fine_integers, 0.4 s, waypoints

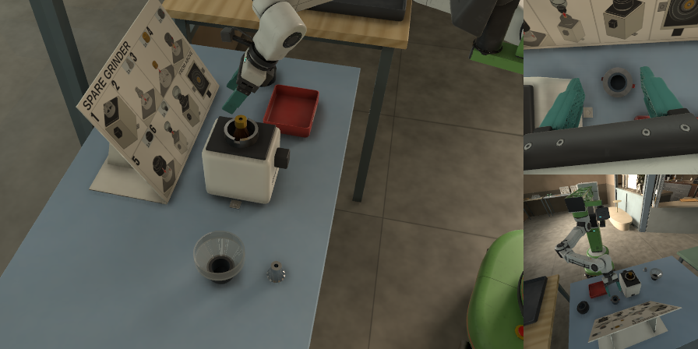R 940 253 133, 47 22 -85, 38 -93 -2, 72. Camera 424 1096 981, 30 -58 -75, -89 -46 0
93956,25346,13264,-28560,-5509,-7937,7151

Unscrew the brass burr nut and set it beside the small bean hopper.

93019,25843,19267,-30337,-1366,-3190,4034
